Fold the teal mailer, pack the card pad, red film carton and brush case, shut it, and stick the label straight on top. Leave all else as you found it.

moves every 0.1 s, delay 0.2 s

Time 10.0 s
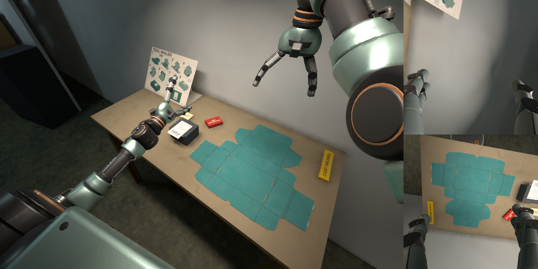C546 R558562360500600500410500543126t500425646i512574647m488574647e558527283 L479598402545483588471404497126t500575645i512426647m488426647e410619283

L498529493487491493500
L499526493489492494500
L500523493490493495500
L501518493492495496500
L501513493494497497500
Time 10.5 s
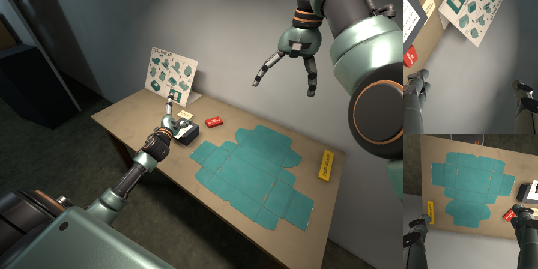C546 R558562360500600500410500543126t500425646i512574647m488574647e557526283 L476615400525501597456411512126t500575645i512426647m488426647e421627275

L501508495496498498500
L500503497
hold
hold
hold
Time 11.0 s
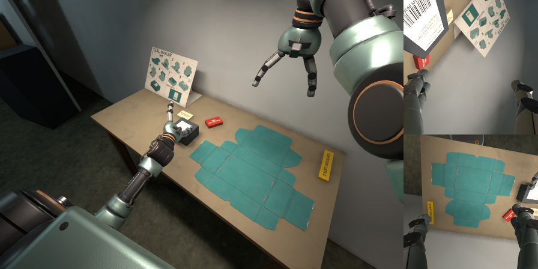C546 R558562360500600500410500543126t500425646i512574647m488574647e557526283 L476623398520510598451415518126t500575645i512426647m488426647e425629272

hold
hold
L501497498
L501497497
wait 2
R503497504505500501500t500501500i500499500m500499500e505521508 L503500499498499498500t500498500i500502500m500502500
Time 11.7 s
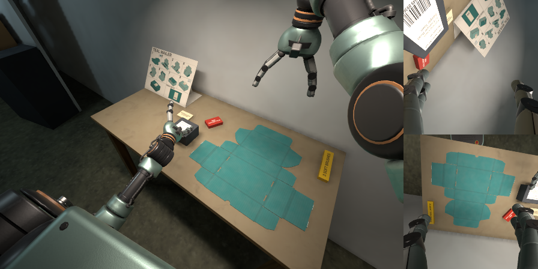C546 R558562360500600500410500543126t500425646i512574647m488574647e557526283 L476622398520510598451415518126t500575645i512426647m488426647e425629272

R505495511509500502500t500510500i500490500m500490500 L506502499497499496500t500490500i500510500m500510500
R507496513511501503500t500512500i500488500m500488500 L508503499497499495500t500488500i500512500m500512500
R508495513512501503500t500511500i500489500m500489500 L507504498497499495500t500489500i500511500m500511500
R507496513511501503500t500508499i500490499m500490499 L506504498496498495500t500492500i500511500m500511500
R507510510509500506500t500506500i500489500m500489500 L510505498494498492500t500494500i500511500m500511500
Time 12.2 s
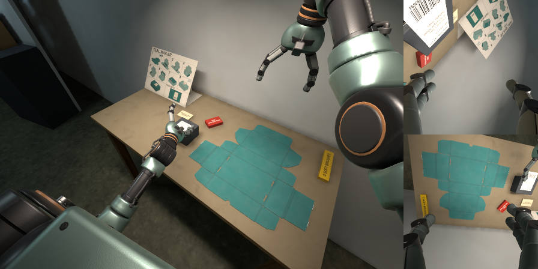C546 R560560365497599512410492543111t500435646i512563647m488563647e559534285 L479623398519512597446419521111t500565646i512436647m488436647e428630272

R509531503506498510500t500506500i500489500m500489500 L516508498492497489500t500494500i500511500m500511500
R512548500504498510500t500506500i500490500m500490500 L522511498490497486500t500494500i500510500m500510500
R513552498502498507500t500507500i500496500m500496500 L525512499488497485500t500493500i500504500m500504500
R511551495501498506500t500508500i500496500m500496500 L526512500487497485500t500493500i500504500m500504500
R509550491501499506500t500499500i500499500m500499500 L526513499485497485500t500501500i500501500m500501500
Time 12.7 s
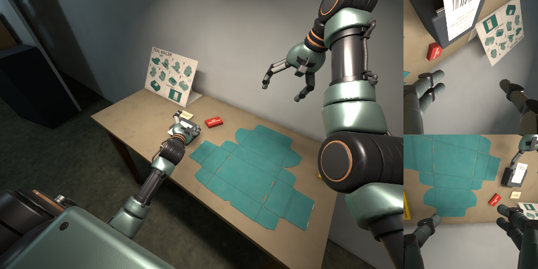C546 R564574370484596524412475540087t500445646i512549647m488549647e564555288 L486629397518523596430434528087t500555646i512451647m488451647e438632272

R509550487502499506500t500503501i500493500m500493500 L527513500484498486500t500497500i500507500m500507500
R509550484502500506500t500501500i500499500m500499500 L530514502483498486500t500498500i500501500m500501500
R508549481502500506500t500503500 L532515503481499487500
R507548478502500505500t500509499i500495500m500495500 L533515503480500489500t500491500i500505500m500505500
R506546474501500504500t500503500i500501500m500501500 L533515503479500491500t500497500i500499500m500499500
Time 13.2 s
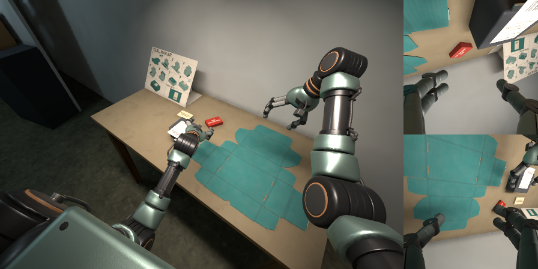C546 R569601365473593526415464538078t500450646i512545647m488545647e566581282 L501637398522544587415465539077t500550646i512456647m488456647e454632277

R505545471501500504500t500504500i500497500m500497500 L533515503478501492500t500496500i500503500m500503500
R504542468502500504500t500498500i500503500m500503500 L533514503478502493500t500502500i500497500m500497500
R502541465 L533513502478502495500
R501538464501500502500 L531511500478503497500
R499536462501500502500 L529509499478503499500
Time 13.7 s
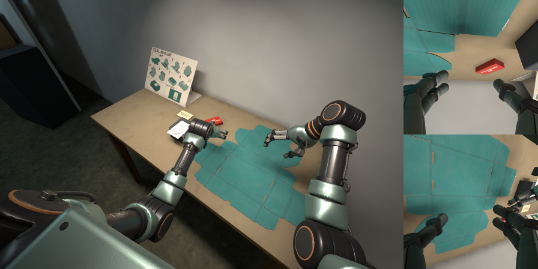C546 R572625350466589530418456536073t500454646i512544647m488544647e565605268 L519646400532570564412496548073t500546646i512456647m488456647e466625290

R498533459502499502500 L525508498479503500500
R496531457502499504500 L521507496479503501500
R495528455502499504500 L515507494480502503500
R494526452 L510506493481502505500
R492522451500498499500 L503506491483501506500
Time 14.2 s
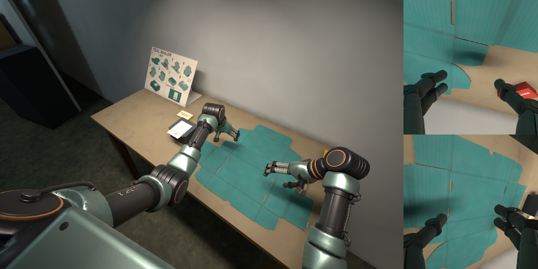C546 R571643330461586532420451534076t500453646i512546647m488546647e562623247 L533652399535589531415516550075t500547646i512455647m488455647e476611308

R490518452499498497500 L497505490485500506500
R492512464499498497500 L495504492489499505500
R496505482
R499500496500500499500
L499500499500500500500
